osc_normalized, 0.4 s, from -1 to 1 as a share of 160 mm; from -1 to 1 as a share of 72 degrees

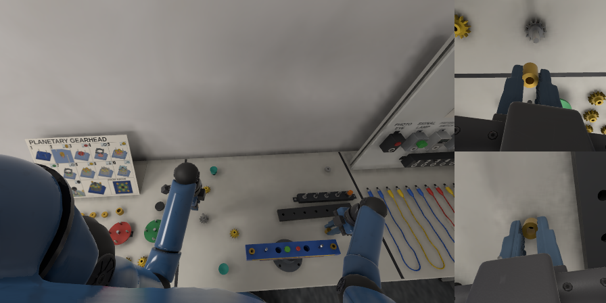R 502 -295 32, -10 26 -96, 93 37 0, 19. L 384 252 141, 0 0 -100, -98 -18 0, 19. Base. Camera 102 24 908, 59 20 -78, 32 -95 0

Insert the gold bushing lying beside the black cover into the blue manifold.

[-0.060, 0.076, 0.375, 0.000, 0.000, 0.000, 0.80, 0.002, -0.001, 0.003, 0.000, 0.000, 0.000, 0.80, 0.000, 0.000, 0.000]
